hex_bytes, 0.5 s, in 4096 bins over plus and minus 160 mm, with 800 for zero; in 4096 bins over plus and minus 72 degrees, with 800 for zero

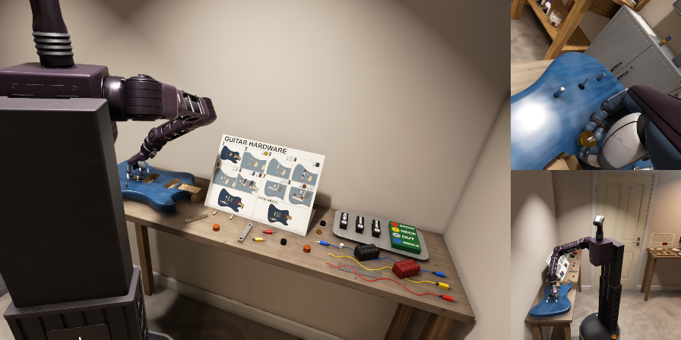R -456 588 1071, 1 100 0, -100 1 -6, 13, tips 11 26 105, 20 52 105, 6 50 105, -9 36 47, -18 35 43. Base. Camera 657, 3 44 90, 100 -7 0

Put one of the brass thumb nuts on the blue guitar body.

8128068067F6805A20FFF8117FD7FD8008077FC7F780B800800800800800800800800800800
